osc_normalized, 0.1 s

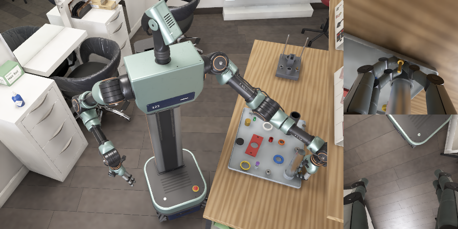R 160 -339 746, 0 0 -100, 64 77 0, 126, tips 0 -75 146, 12 74 147, -12 74 147. L 498 532 863, -16 -16 -97, 93 -35 -10, 4, tips 0 12 145, 12 -14 147, -12 -5 145. Base. Camera 940 -200 2129, -63 15 -77, 31 95 -6

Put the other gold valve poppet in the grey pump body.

[0.000, 0.000, 0.000, 0.000, 0.000, 0.000, -1.00, 0.000, 0.000, 0.000, 0.000, 0.000, 0.000, 0.000, 0.000, 0.000, -0.001, -0.001, 0.007, 0.000, 0.000, 0.000, 1.00, 0.000, 0.000, 0.000, 0.000, 0.006, -0.002, 0.000, 0.000, 0.000, 0.000, 0.000, 0.000]
